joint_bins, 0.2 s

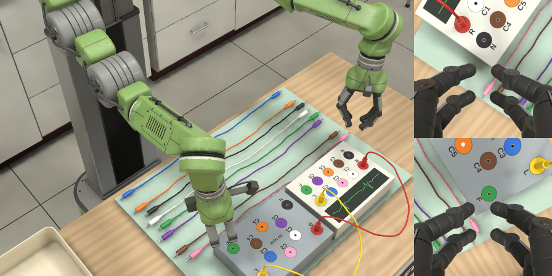R joints 5 49 18 38 51 -125 70, 699 -220 131, 7 12 -99, 87 -49 0, 17, tips 18 -17 147, 18 16 146, -18 17 147, -18 -17 147. L joints 10 39 52 2 47 -105 56, 692 247 129, 14 -21 -97, -84 -55 0, 17, tips 18 17 147, 18 -16 147, -18 -17 146, -18 17 147. Torso joints 781. Base. Camera 1128 -628 1082, -50 44 -75, 67 75 -1

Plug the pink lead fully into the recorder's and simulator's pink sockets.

126 124 124 133 114 120 94 35 128 128 128 128 128 128 128 128 128 128 128 128 124 134 113 132 118 119 95 34 128 128 128 128 128 128 128 128 128 128 128 128 128 128 128 128
